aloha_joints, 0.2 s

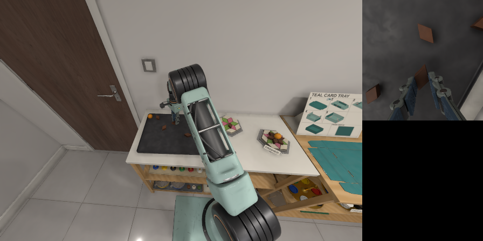R joints -28 55 -12 74 12 52 65, 600 218 68, 1 -1 -100, 77 63 0, 25. Torso joints 438. Base. Camera 0 140 714, 68 4 -73, 6 -100 0
[-0.494, 0.955, -0.213, 1.288, 0.210, 0.914, 1.127, 0.18, 0.438, 0.000, 0.000, 0.000]

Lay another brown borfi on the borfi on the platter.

[-0.446, 0.892, -0.233, 1.333, 0.217, 0.940, 1.125, 0.17, 0.438, 0.000, 0.000, 0.000]
